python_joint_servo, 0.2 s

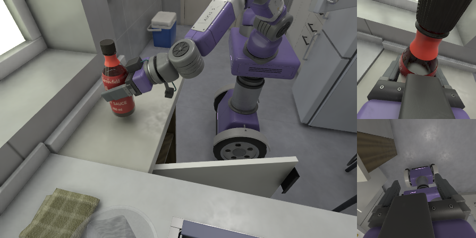R joints -38 29 -6 79 -14 83 36, 430 12 1022, 0 0 -100, 0 -100 0, 94. L joints 43 35 -17 69 -100 -47 72, 536 637 930, 91 3 -42, 3 -100 0, 73. Torso joints 82. Camera 296 1066 1266, 9 -70 -71, -99 -13 0
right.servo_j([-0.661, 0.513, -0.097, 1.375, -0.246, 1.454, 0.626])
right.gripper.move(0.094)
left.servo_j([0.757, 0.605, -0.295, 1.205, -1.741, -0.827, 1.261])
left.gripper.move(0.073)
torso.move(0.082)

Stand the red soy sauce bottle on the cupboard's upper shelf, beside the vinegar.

right.servo_j([-0.661, 0.510, -0.097, 1.377, -0.247, 1.453, 0.626])
left.servo_j([0.856, 0.514, -0.269, 1.328, -1.745, -0.898, 1.178])
left.gripper.move(0.063)
